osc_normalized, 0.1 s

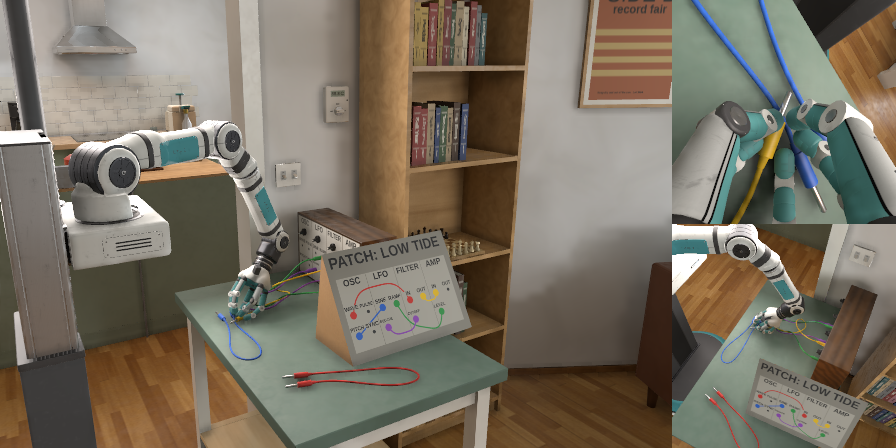R 417 190 29, -63 -29 -72, -19 96 -21, 22, tips 0 -14 146, 16 -5 146, 9 13 147, -15 22 147, -25 -8 146. Base. Camera -113 -1311 735, 48 83 -27, 86 -50 -1

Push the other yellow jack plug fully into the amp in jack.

[0.001, -0.002, -0.005, -0.005, 0.005, 0.001, 0.72, 0.000, 0.000, 0.000, 0.000, 0.000, 0.000, 0.000, 0.000, 0.000, 0.000, 0.000, 0.000, 0.000, 0.000, 0.000, 0.000, 0.000, 0.000]
